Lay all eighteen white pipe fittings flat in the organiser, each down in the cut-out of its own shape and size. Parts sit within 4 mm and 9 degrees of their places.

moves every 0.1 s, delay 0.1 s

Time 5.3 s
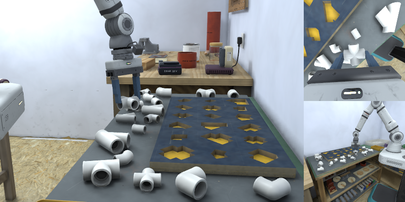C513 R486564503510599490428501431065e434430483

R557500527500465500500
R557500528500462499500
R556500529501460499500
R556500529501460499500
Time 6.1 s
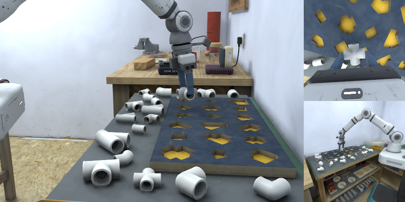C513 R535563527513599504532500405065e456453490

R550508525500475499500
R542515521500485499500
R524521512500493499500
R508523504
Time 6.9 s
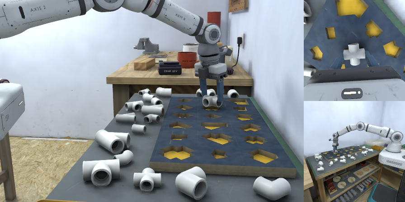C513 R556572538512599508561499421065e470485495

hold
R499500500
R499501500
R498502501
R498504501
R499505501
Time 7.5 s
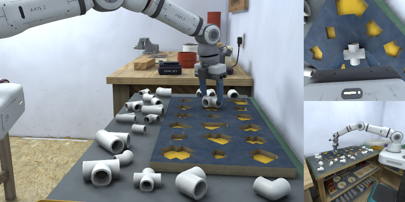C513 R556573538512599508561499421065e470485495

R500506500
R500507500
R500508500
R500511500
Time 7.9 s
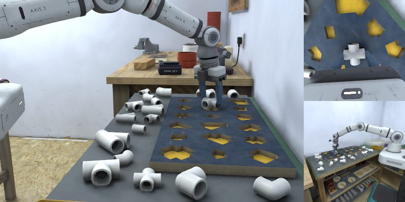C513 R555575538512599508561499421065e470486495

R500513500
hold
hold
hold
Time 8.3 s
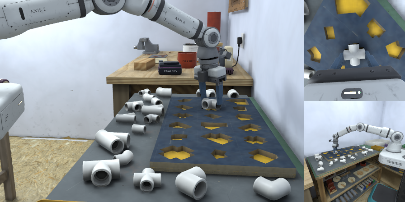C513 R556575538512599508561499421065e470487495

hold
R499495498
R500484497
R501483498
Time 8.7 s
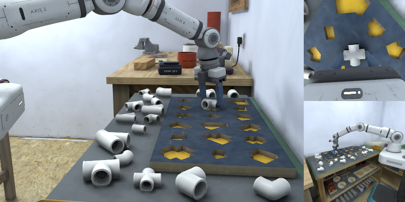C513 R555575538512599508561499421065e470487495

R499492499
hold
hold
R500502501505500495500
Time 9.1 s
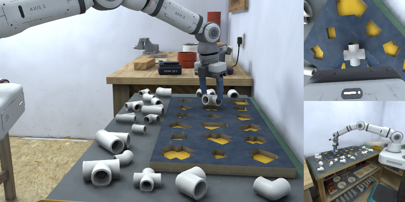C513 R556571538512599508561499421065e469484495

R500504502508500491500
R499502501506500494500
R500500500502500498500
hold
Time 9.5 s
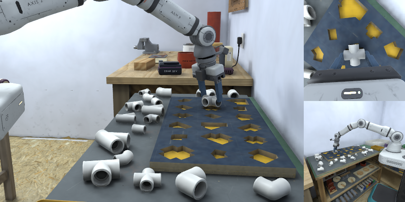C513 R555572538520597516561500421065e468477493

hold
hold
hold
R499502500
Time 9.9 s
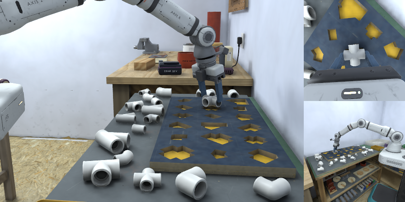C513 R556573538520597516561500421065e468477493

R499503500
R499505500
R500506500
R500507500
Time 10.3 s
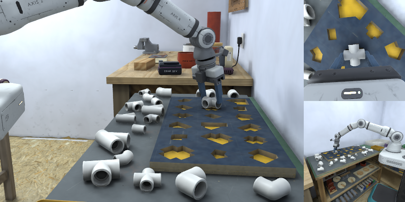C513 R556574538520597516561500421065e468478493

R500507500
R499507500
R500506500
R500503500
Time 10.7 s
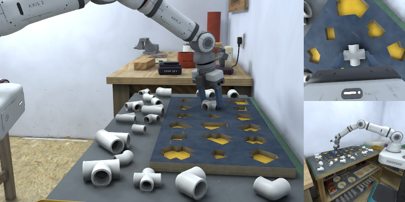C513 R556578538520597516561500421065e469480493

hold
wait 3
R500500500500500500510
hold
hold
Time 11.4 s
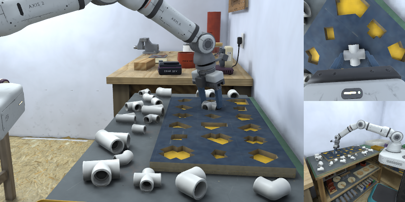C513 R556578538520597516561500421065e469480494

hold
hold
hold
R499491500
R498477501
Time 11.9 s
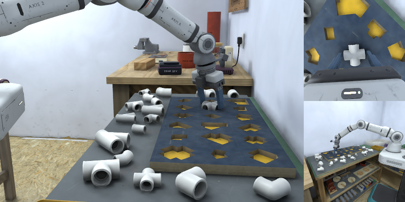C513 R556578538520597516561500421075e469481494

R489472510500504500472
R472481525499511501500
R461490534498520503500
R461496533498531504500
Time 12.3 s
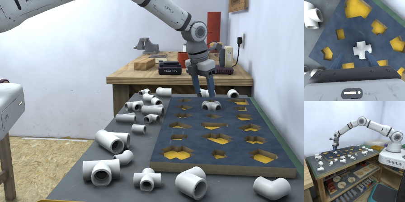C513 R548569545521597513551500414061e464472496

R465499529498538505500
R466501527499540506500
R466501528500540506500
R466500528500539505500
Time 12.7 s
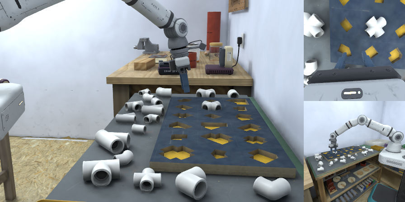C513 R532568558517599500498501400047e456470507

R466500529501539505500
R465500529502540505500
R465500529503540505500
R466500530504540504500
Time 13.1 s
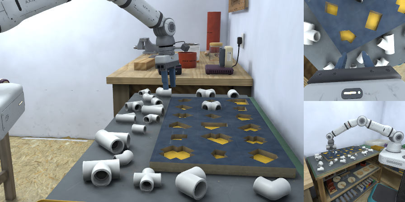C513 R517568571508600495441500419047e451473515

R465500531504538503500
R463500533504536503500
R466503531503528502500
R474510524502515501500
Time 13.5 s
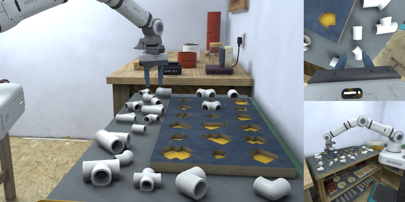C513 R502569585501600498407501462047e445474522

R484512515501506501500
R493506506
hold
R500499500
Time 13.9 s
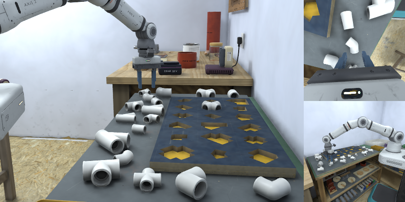C513 R496572591500600499404500471047e442476526

hold
R500507500
R500520499
R500526499
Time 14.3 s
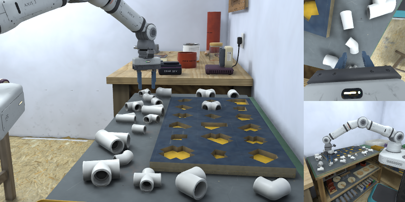C513 R496574591500600499404500471047e442477526

R500523499
R500514499500500499460
R499506499500500500460
R499501500500500500460
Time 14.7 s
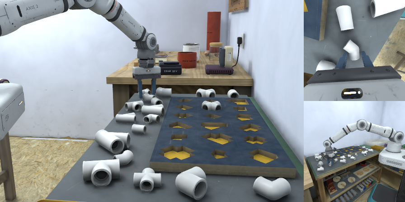C513 R496583590501600499404500471040e443482527

R500500500500500500464
hold
hold
R500491500
R500475500
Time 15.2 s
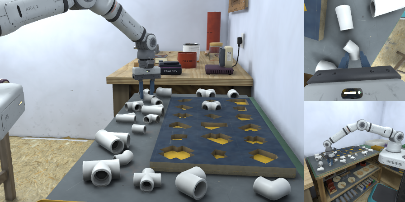C513 R496583591500600499404500471033e443482527

R505462497500496500500
R514458490500487500500
R522468484500477500500
R525484481500468500500
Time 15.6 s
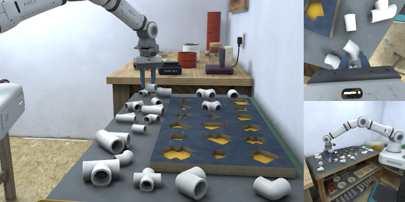C513 R498569589501600499407500462033e443475524

R526495481500463500500
R526499481500462500500
R526500481500461500500
R526500481500461500500
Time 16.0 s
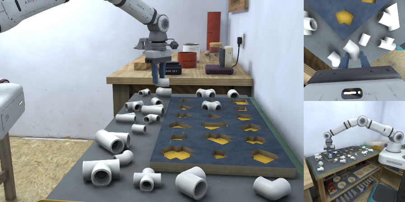C513 R510565580501600500439500421033e448474519

R526500481500461500500
R526500481500461500500
R527504481500464500500
R529511480500470499500
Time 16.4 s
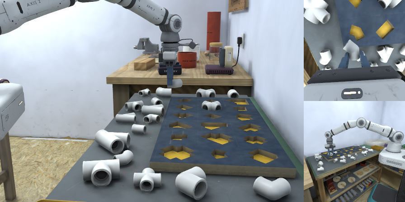C513 R521565572500600500494500400033e454478515

R522518483499479499500
R511522492500490500500
R502519498
hold
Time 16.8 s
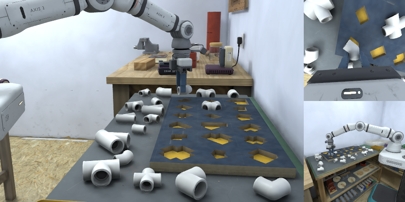C513 R530572565500600500526500403033e459486512

R500501500
hold
hold
R500502500
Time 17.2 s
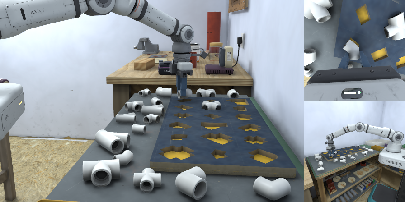C513 R530574565500600500526500403033e460487512

R500503499
R500505499
R500506500
R500507500
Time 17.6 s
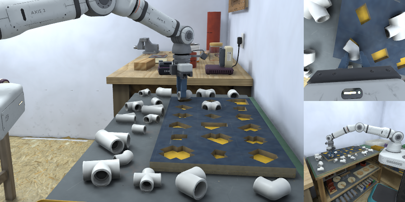C513 R530576565500600500526500403033e460488512

R500506500
R500506500
R499505500
R499503500
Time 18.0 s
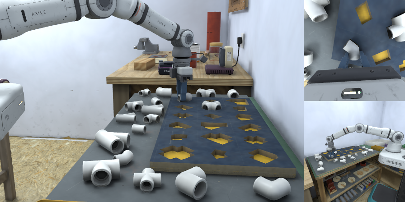C513 R530579565500600500526500403033e460490512

R500501500
hold
hold
R500499500500500500510
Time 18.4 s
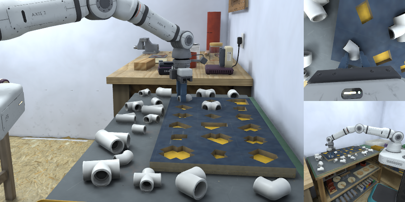C513 R530580565500600500526500403033e460491512

hold
hold
hold
R499498500
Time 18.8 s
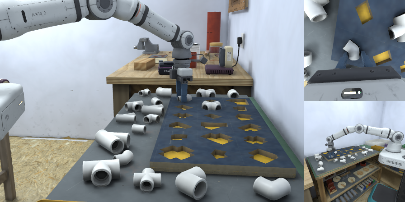C513 R530580565500600500526500403043e460491512

R499488500
R497476500500500500516
R483473502500498500500
R466477504500496500500
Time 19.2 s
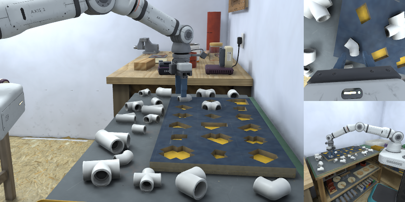C513 R529573565500600500526500403056e460487512

R456487505500493500500
R455497505500492500500
R464507504499494500500
R475511503
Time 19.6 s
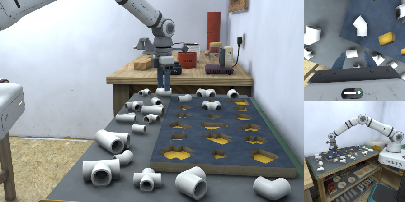C513 R511569568501600500536500407059e451469513

R487508502500499501500
R496503500
hold
R500500500500500500500
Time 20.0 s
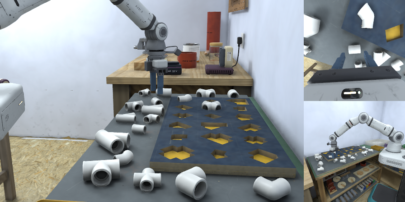C513 R506572568500600500537500407059e448466514

R500501500
R500511500
R500522499
R500523499
R500516500500500500460
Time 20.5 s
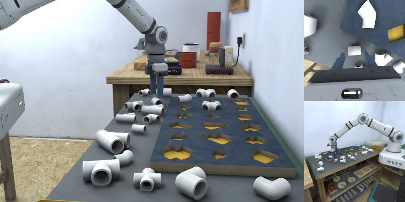C513 R506577568500600500537500407059e449469515

R499508500500500500460
R500502500500500500460
R500500500500500500460
R500500500500500500460
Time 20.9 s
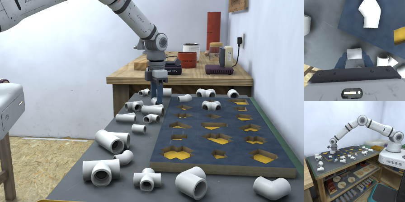C513 R506582568500600500537500407044e450472516

R500500500500500500490
R500497500500500500490
R500483500500500500490
R501467498
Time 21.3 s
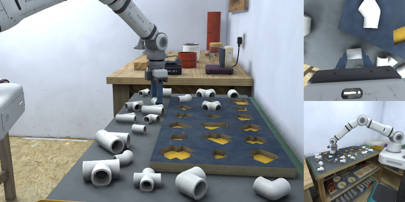C513 R506581568500600499537499407044e450472516

R509458488500499500500
R519459476500498500500
R530474465500496500500
R536491456500494500500
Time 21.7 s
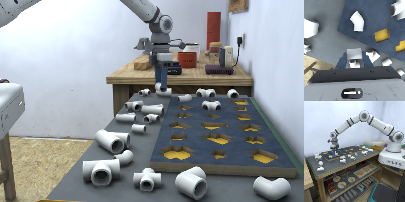C513 R512564561501600500540500408044e449462510

R539500453500492500500
R540500452500492500500
R540500452500492500500
R540500452500492499500
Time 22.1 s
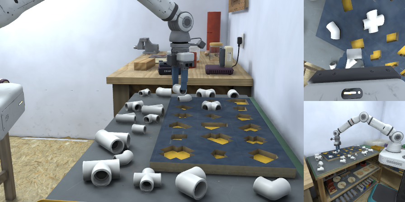C513 R529563540500600500550500413044e457462499

R539500452499492499500
R539501453499493500500
R535507457500495500500
R529515464500497499500
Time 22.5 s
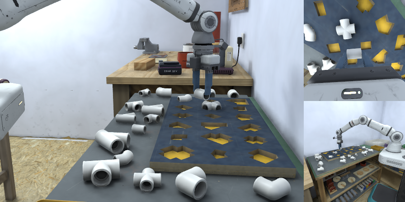C513 R546564519500600500559500419044e466468489

R517520479500498499500
R506522493
R501515500
hold
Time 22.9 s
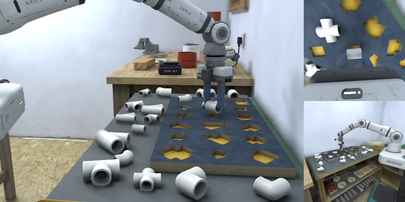C513 R552573511500600500561500421044e471477484

hold
R499499500
hold
R499501499
R499503499
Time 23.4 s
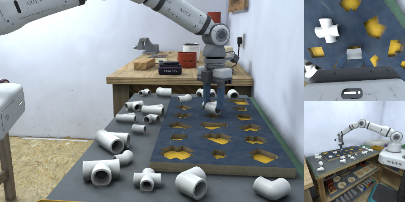C513 R552573512500600500561500421044e472477484

R499505499
R499506500
R500507500
R500507500
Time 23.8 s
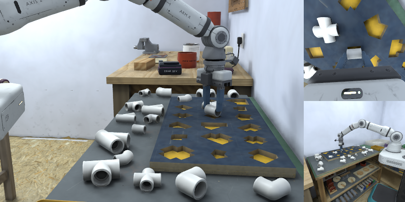C513 R552575511501600500561500421044e472478484

R500507500
R499507500
hold
hold
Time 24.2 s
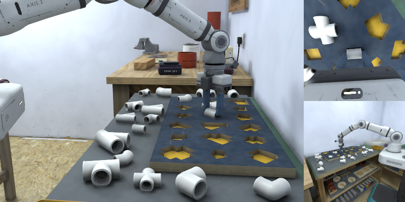C513 R552578511500600500561500421044e472480484

R500499500
hold
R500500500500500500510
hold
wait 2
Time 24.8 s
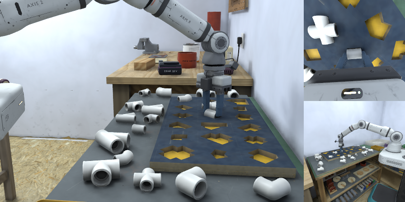C513 R552579511500600500561500421045e473480484

R500497500
R500486500
R496475500500500500488
R477476500500498500500
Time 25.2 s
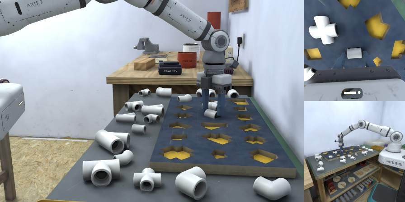C513 R552576511500600500561500421054e472479484

R456483500500495500500
R445491500500492500500
R442496500500489500500
R441500501499487501500
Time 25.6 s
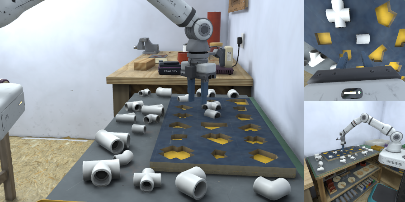C513 R536569512501600500567499425042e463460484

R441500500499487501500
R443500500500488501500
R448501500500489501500
R460507500500493501500
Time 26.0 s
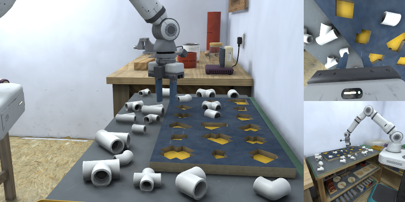C513 R510569512501600500580499440042e451445485

R473512501500497500500
R486509500
hold
hold
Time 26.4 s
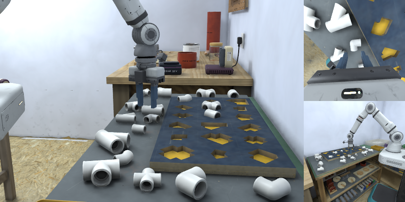C513 R497572512501600500584499445042e446441486

hold
R500515500
R500528500
R501528501500500501500
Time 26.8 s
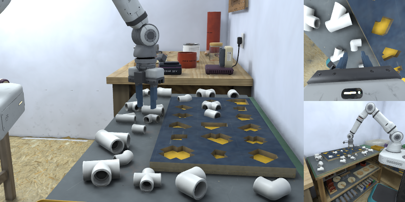C513 R497575512501600500584499445042e448443487

R500520500500500500460
R499511499500500500460
R499504500500500500460
R500500500500500500460
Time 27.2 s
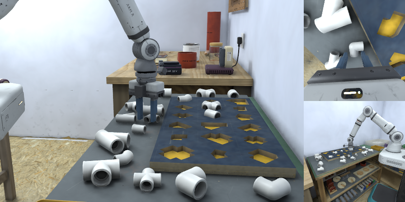C513 R497584512500600500584500445040e452449489

hold
hold
R500497500
R500483500
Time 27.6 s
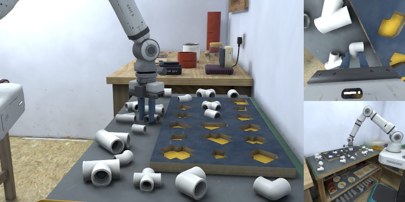C513 R497584512500600500584500445026e452449489

R501468498
R505459487500498500500
R510460473500495500500
R517474457500491500500
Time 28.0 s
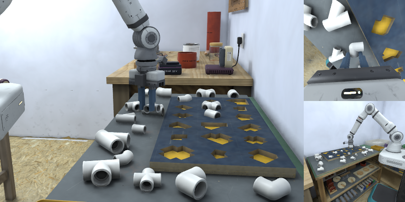C513 R498573510500600500584500446026e447441485

R521491447500486500500
R523500443500484500500
R523500442499484500500
R523499442499484500500
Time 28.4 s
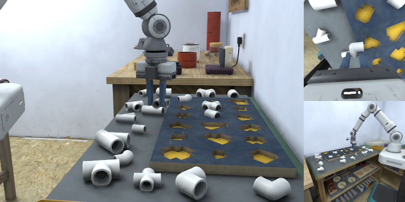C513 R507566488500600501593500463026e448438472

R522501444499484500500
R520508449500488499500
R517515457500492499500
R510520475
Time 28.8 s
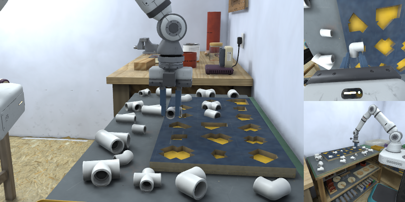C513 R516567464500600500599500484026e454441459

R503523492499499500500
R500515500
hold
hold
